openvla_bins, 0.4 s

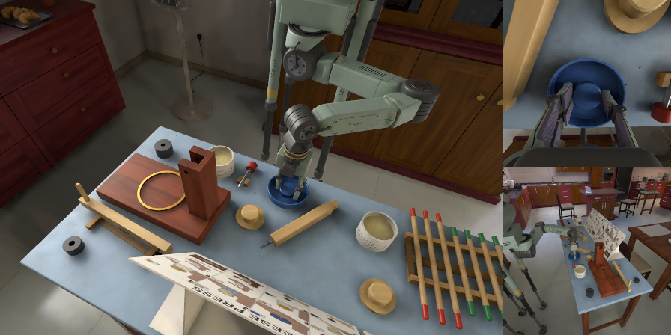R 110 59 880, -3 67 75, -90 -35 27, 47. Base. Camera 1518, 3 -67 -75

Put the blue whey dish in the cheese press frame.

126 104 103 128 125 124 83 128 128 128
